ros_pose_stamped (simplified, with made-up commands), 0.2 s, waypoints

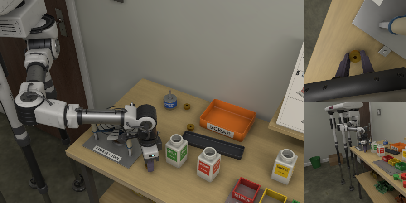R 697 -316 14, 0 -1 -100, -37 93 0, 27. Base. Camera 883 -1124 998, -15 75 -64, 99 16 -5
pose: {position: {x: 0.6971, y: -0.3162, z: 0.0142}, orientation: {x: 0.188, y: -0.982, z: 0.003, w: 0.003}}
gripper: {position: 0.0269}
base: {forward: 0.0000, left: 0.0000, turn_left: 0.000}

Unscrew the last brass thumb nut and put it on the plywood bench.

pose: {position: {x: 0.6971, y: -0.3161, z: 0.0122}, orientation: {x: 0.188, y: -0.982, z: 0.003, w: 0.003}}
gripper: {position: 0.0429}
base: {forward: -0.0001, left: 0.0000, turn_left: 0.000}
